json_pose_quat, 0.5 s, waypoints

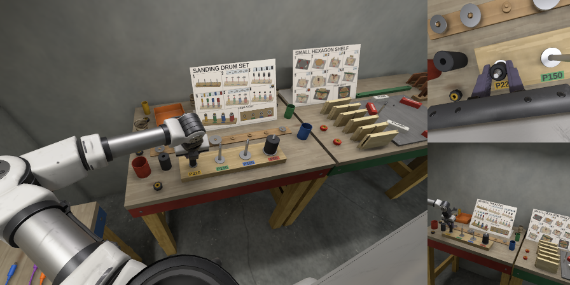R 699 -142 92, 38 -7 -92, -18 -98 0, 26. Base. Head -24 46. Camera 243 -32 628, 64 -28 -71, -40 -92 0
{"arm": {"position": [0.699, -0.142, 0.092], "rotation": [0.016, 0.976, -0.086, 0.198], "gripper": 0.026}, "base": [0.000, 0.000, 0.000], "head": [-0.412, 0.797]}

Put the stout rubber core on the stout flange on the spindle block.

{"arm": {"position": [0.699, -0.141, 0.089], "rotation": [0.016, 0.977, -0.086, 0.195], "gripper": 0.058}}
